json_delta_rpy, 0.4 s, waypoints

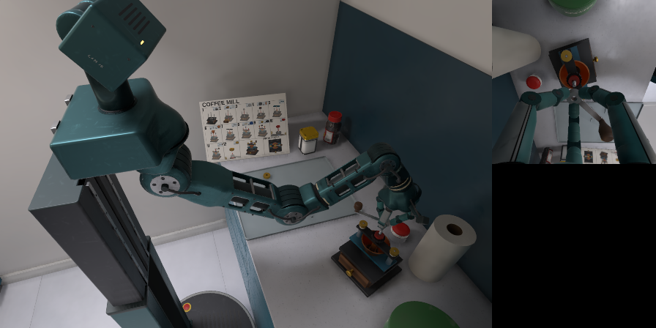R 657 -69 266, 0 0 -100, -90 44 0, 18, tips 0 -17 151, 15 9 151, -15 9 151. Base. Camera 181 -501 991, 11 72 -68, 98 -19 -4

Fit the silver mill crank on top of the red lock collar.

{"arm": {"position": {"x": 0.0, "y": 0.5, "z": -6.4}, "rotation": {"roll": 1.7, "pitch": 0.6, "yaw": 0.0}, "grip": 0.02, "thumb": {"thumb_x": 0.0, "thumb_y": 22.3, "thumb_z": -12.8}, "index": {"index_x": -28.8, "index_y": -16.3, "index_z": -21.1}, "middle": {"middle_x": 29.0, "middle_y": -16.4, "middle_z": -21.1}}}
